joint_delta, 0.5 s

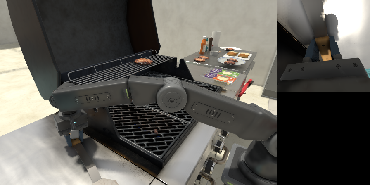R joints -31 66 37 0 77 47, 559 278 19, 0 0 -100, 28 96 0, 29. Camera 88 538 441, 53 -73 -43, -80 -60 2

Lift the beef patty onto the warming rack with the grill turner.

R499502497496499507522
